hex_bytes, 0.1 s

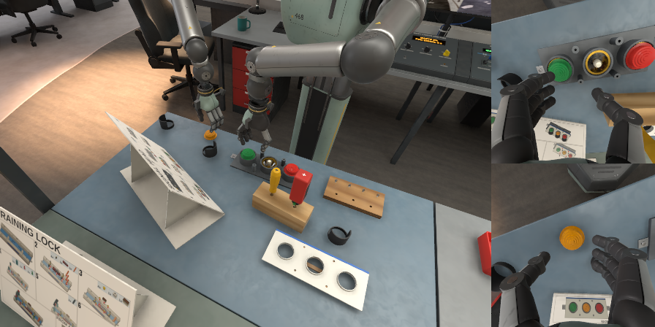R -143 682 874, 0 100 0, 75 0 -66, 67, tips 0 -47 145, 23 38 147, 0 38 147, -23 38 147. L 47 629 692, -1 100 1, 76 2 -65, 59, tips 0 39 145, 23 -36 147, 0 -37 147, -23 -36 147. Base. Camera 759, 2 73 68, 100 -2 0

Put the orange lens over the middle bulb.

8007F98328008008007EE8007938008008008008008008008008008007E28F77338008008008DA800800800800800800800800800800800800800800800
